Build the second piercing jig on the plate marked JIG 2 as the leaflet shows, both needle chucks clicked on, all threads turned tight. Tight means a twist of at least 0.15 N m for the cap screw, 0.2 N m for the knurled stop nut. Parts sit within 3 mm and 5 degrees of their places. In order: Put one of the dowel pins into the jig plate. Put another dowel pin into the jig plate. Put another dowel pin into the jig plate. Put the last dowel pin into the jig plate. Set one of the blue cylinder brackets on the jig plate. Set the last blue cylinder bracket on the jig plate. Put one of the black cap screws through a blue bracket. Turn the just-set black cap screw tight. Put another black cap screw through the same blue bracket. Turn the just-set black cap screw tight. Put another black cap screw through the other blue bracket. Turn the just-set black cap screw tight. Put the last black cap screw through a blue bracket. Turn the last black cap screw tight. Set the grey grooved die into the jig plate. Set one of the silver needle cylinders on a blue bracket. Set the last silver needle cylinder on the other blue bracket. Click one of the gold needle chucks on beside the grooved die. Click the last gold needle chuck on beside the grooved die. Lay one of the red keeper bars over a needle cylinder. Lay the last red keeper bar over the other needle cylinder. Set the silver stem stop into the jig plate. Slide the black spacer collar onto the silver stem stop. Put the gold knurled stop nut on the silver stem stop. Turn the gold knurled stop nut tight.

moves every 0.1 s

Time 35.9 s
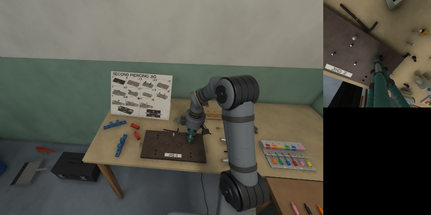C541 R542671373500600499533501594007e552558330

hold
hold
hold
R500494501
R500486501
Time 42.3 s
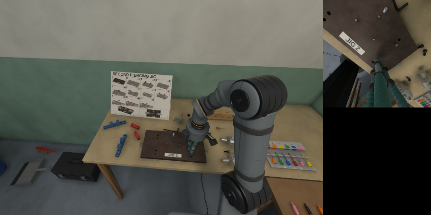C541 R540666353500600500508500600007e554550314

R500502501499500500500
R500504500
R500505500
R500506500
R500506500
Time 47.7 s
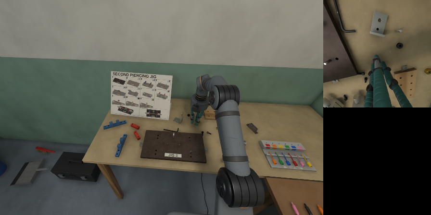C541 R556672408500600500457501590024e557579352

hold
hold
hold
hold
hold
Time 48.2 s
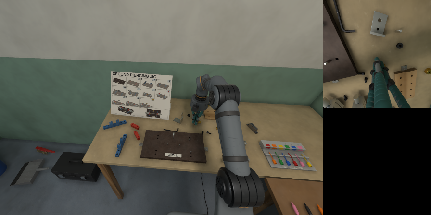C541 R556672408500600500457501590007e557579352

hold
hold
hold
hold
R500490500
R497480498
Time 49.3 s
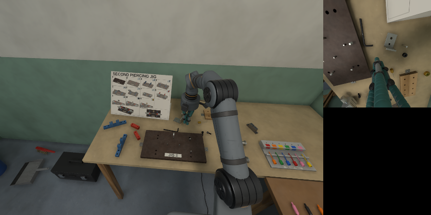C541 R536663398501600500457500590007e547568344

R444499472
R444500472
R444500472
R447500473
R452500475
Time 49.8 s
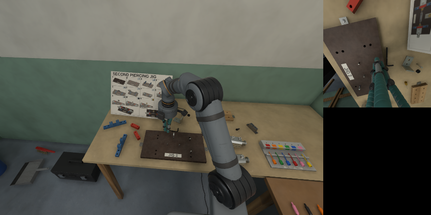C541 R506663383501600500457500590006e530563335

R464504481499500501500
R476508488
R489508495
R497506499
R500503500
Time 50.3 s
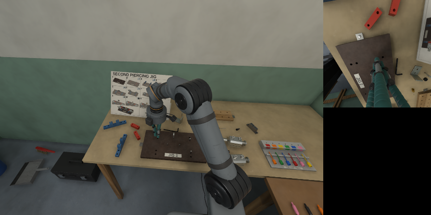C541 R494666377501600499457501590006e523564334

hold
hold
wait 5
R501501501
R501502501
R500504501
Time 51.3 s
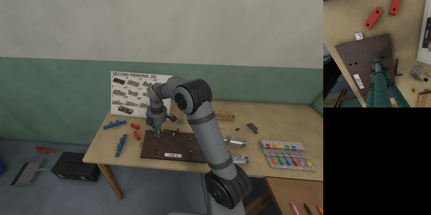C541 R495667377500600500457500590006e523565334

R500506500
R500506500
R500506500
R500505500
R500505500
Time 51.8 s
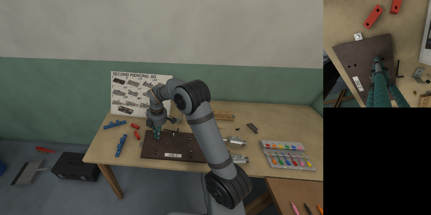C541 R495670377500600499457501590006e523566335

R500505500
R500506500
R500505500
R500500500
hold
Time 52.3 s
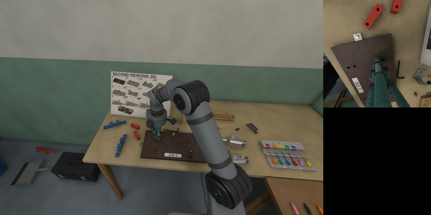C541 R495671377500600500457500590007e522566336

hold
hold
hold
hold
R500500500500500500510
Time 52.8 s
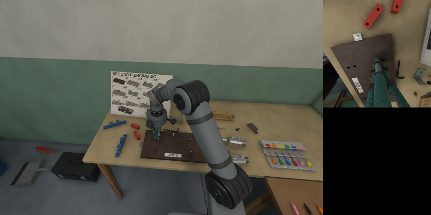C541 R495671377500600500457501590007e522566336

hold
hold
hold
R500497500
R500490500
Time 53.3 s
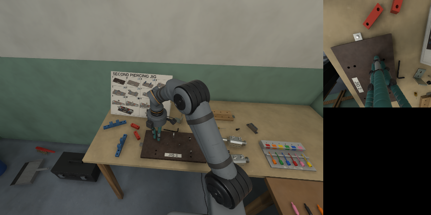C541 R495671377500600500457500590017e523566335

R501481502
R504471506
R511469512501500499523
R523479526503500499500
R532491538505500500500
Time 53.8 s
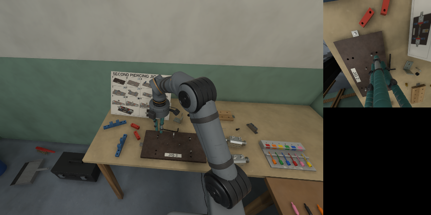C541 R500658384501600502457498590023e527563335

R537498544505500500500
R538500545506500500500
R537500545506500500500
R537499545506500500500
R537499545506500500500
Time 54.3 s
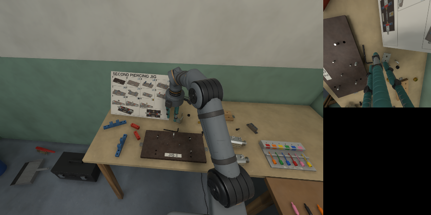C541 R518657405500599510457491590040e537569345

R536500544507500500500
R533501540506500500500
R528504533505500500500
R517511521504500500500
R508515511
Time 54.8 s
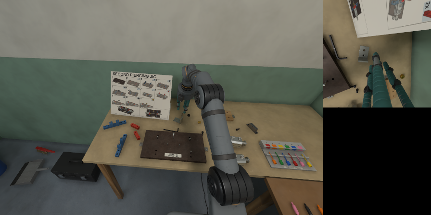C541 R536659426500598519457483589040e544579354

R502512504
R499506502
hold
hold
hold
hold
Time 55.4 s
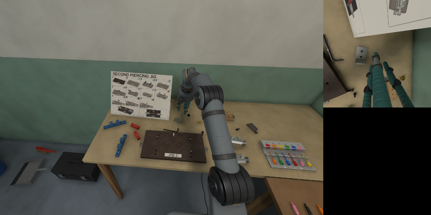C541 R537663427500598520457482588040e544581355

hold
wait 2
R500508501500501500484
R501516502500501501500
R501520503
R501519502
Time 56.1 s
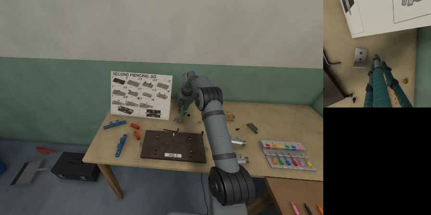C541 R537668428500598520458482589027e545583356

R499513501
R500506501
R500502501
hold
R500500500
R500500500500500500476
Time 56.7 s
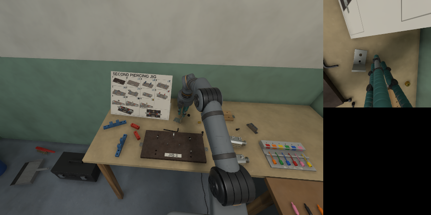C541 R537672428499598520458481589024e545585357

hold
hold
hold
hold
hold
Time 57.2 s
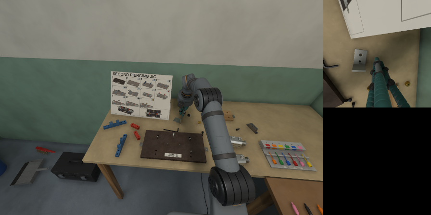C541 R537672428499598520458481589007e545585357

hold
hold
hold
hold
R500491500
R499481498
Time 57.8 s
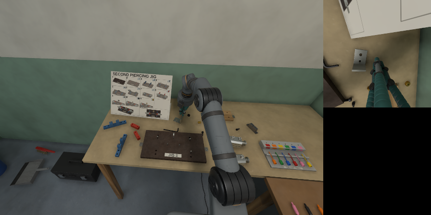C541 R537671428499598520458481589007e545585356

R495474490499501500500
R489473481498502500500
R480483467497503500500
R473496455496504500500
R469502450495505500500
